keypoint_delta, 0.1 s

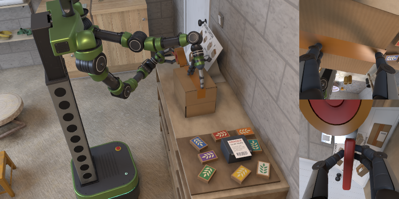R 107 1036 1812, 100 -7 0, 7 94 -33, 17, tips 0 -17 145, 12 18 146, -12 15 146. L 192 985 1431, -10 99 -2, 34 1 -94, 126, tips 0 76 146, 12 -73 147, -12 -74 147. Base. Camera 1193, -5 61 79, 100 8 0

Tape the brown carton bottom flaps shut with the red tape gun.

R502508497501514495499486504t500520491i500479491m500487494 L500507501495500509502499492t500494502i500504502m500500500 B500500500
